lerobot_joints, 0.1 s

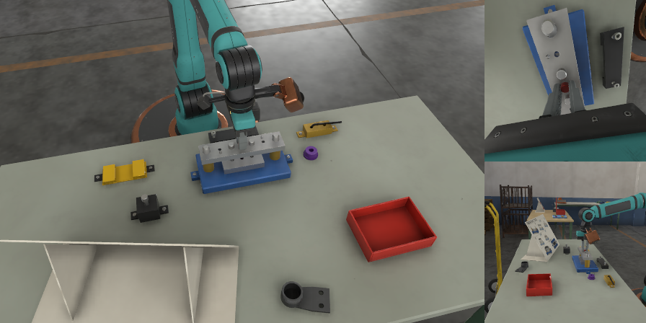R joints 2 -1 105 0 76 -82, 637 -16 105, 0 0 -100, -99 17 0, 15. Base. Camera 1306 -265 810, -63 23 -74, 37 93 -3
{"j1.pos": 1.6, "j2.pos": -1.4, "j3.pos": 105.0, "j4.pos": 0.0, "j5.pos": 76.3, "j6.pos": -82.1, "grip.pos": 14, "forward.pos": 0.0, "left.pos": 0.0, "turn_left.pos": 0.0}

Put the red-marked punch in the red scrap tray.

{"j1.pos": 1.6, "j2.pos": -1.6, "j3.pos": 104.2, "j4.pos": 0.0, "j5.pos": 77.2, "j6.pos": -82.0, "grip.pos": 8, "forward.pos": -0.1, "left.pos": 0.0, "turn_left.pos": 0.0}
